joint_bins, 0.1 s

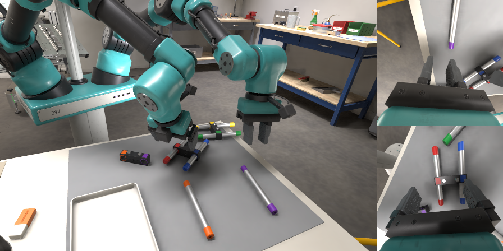R joints -15 59 73 9 57 -102, 694 -8 63, -19 42 -89, 92 40 0, 94. L joints -10 66 52 -17 56 -19, 851 131 84, 17 -12 -98, -59 -81 0, 31. Camera 1088 -352 398, -62 61 -49, 69 72 4

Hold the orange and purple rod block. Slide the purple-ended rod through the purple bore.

133 123 136 126 128 118 254 126 131 129 125 124 140 83
